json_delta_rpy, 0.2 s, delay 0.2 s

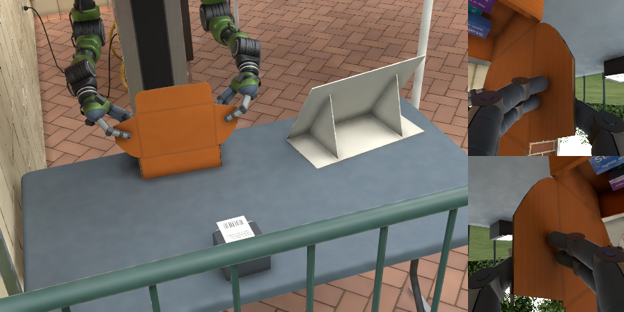R 616 -153 921, 48 66 -57, -81 58 0, 7, tips 0 -10 146, 12 11 146, -12 17 147. L 616 142 922, 47 -67 -57, 82 58 0, 3, tips 0 10 145, 12 -7 146, -12 -14 147. Base. Camera 2191 -147 1876, -81 16 -57, 23 97 -5

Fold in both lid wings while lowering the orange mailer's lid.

{"right": {"position": {"x": -4.7, "y": 1.2, "z": 0.2}, "rotation": {"roll": 0.7, "pitch": -1.0, "yaw": -6.9}, "grip": 0.01, "thumb": {"thumb_x": 0.0, "thumb_y": 5.2, "thumb_z": -1.9}, "index": {"index_x": 0.0, "index_y": -1.2, "index_z": -1.6}, "middle": {"middle_x": 0.0, "middle_y": -4.2, "middle_z": -1.0}}, "left": {"position": {"x": -3.6, "y": -1.2, "z": 0.1}, "rotation": {"roll": -0.8, "pitch": -0.7, "yaw": 6.9}, "grip": 0.00}}
